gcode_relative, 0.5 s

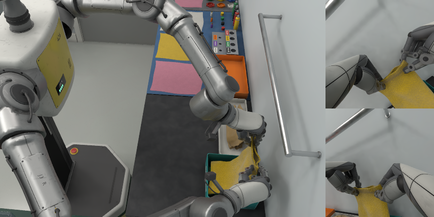R 767 -260 227, 23 84 -49, 95 -9 30, 0, tips 17 42 134, 18 59 135, 7 48 68, -11 46 61. L 772 -173 237, 32 4 -95, -95 6 -32, 0, tips 17 -39 135, 18 -56 136, 7 -49 68, -11 -47 60. Base. Camera 525 -720 1036, -5 64 -77, 100 7 0

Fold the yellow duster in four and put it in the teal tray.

T1 G91 G1 X12.7 Y0.8 Z-2.9 A-0.1 B-0.1 C3.0 S0.0
T2 G91 G1 X8.4 Y1.1 Z-3.1 A0.1 B-0.1 C2.7 S0.0
